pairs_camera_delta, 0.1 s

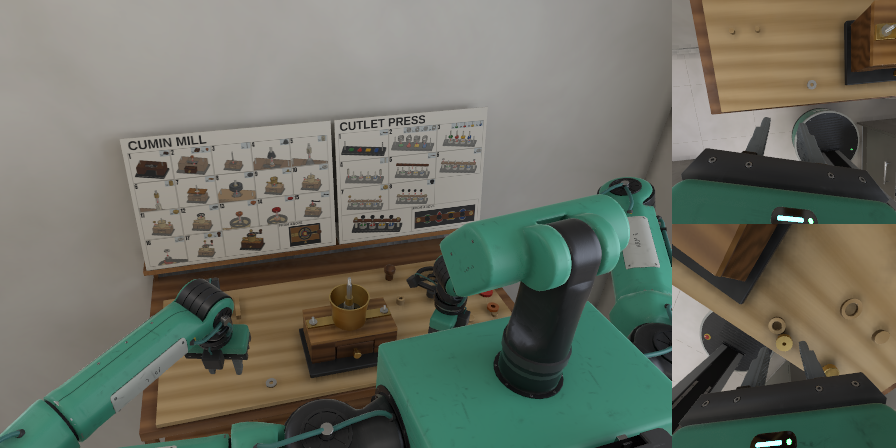R 243 276 1173, 0 83 55, 48 -48 73, 44. L -211 273 983, 1 67 74, 100 2 -2, 40. Camera 932, 0 -84 -55

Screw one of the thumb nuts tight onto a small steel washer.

R: position x=+0 y=+4 z=+3 rotation rx=+0.0 ry=+0.0 rz=+0.1 | L: position x=+0 y=+0 z=+0
